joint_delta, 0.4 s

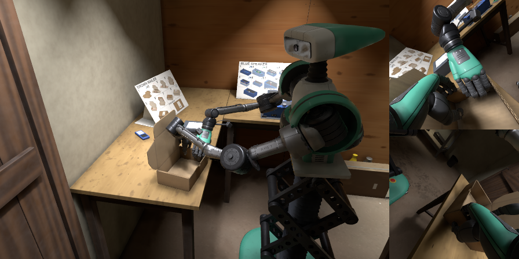R joints 32 44 -42 100 73 -63 -61, 460 -136 827, 22 -4 -98, 3 100 -4, 6, tips 17 57 116, 21 80 126, 4 78 126, -13 76 122, -27 78 109. L joints 58 2 -48 56 73 -72 -59, 531 -96 885, 1 -9 -100, 5 99 -9, 42, tips 15 -18 124, 21 -75 126, 4 -76 126, -13 -76 122, -28 -78 109. Torso joints 292. Base. Camera 262 979 1572, 18 -87 -46, -98 -20 -1

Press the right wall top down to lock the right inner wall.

R504497498493500497497507t501494501i500506500m500506500r500506500l500505500 L500492488476486507495504t500499501i500494501m500500499r500500500l500500500 B500500500
